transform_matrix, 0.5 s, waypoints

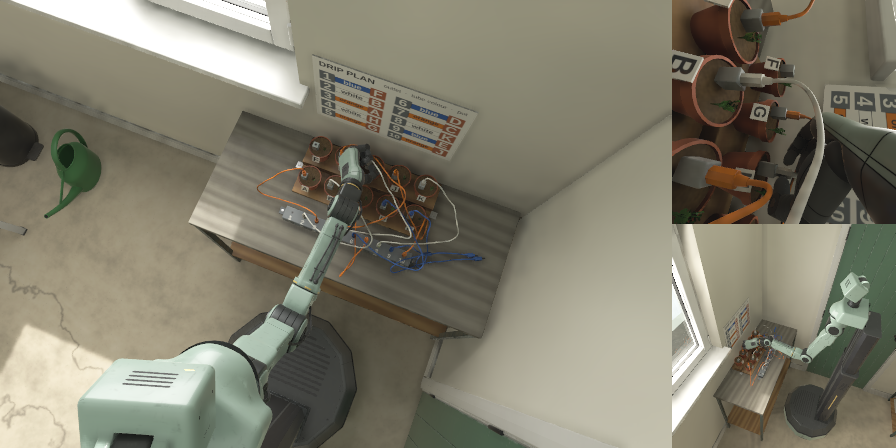R 758 -38 136, 65 -48 -59, 62 78 5, 9, tips 23 36 129, 23 77 131, 8 52 89, -13 48 79. Base. Camera 211 -150 1519, 23 10 -97, 38 -93 0
matrix: -0.438 0.622 0.649 0.758 0.396 0.782 -0.482 -0.038 -0.807 0.045 -0.589 0.136; gripper: 0.009; thumb: 0.023 0.036 0.129; index: 0.023 0.077 0.131; middle: 0.008 0.052 0.089; ring: -0.013 0.048 0.079
base: 0.000 0.000 0.000

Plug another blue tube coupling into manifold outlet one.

matrix: -0.438 0.622 0.649 0.742 0.395 0.782 -0.483 -0.029 -0.808 0.045 -0.588 0.148; gripper: 0.013; thumb: 0.023 0.034 0.129; index: 0.023 0.079 0.131; middle: 0.008 0.052 0.090
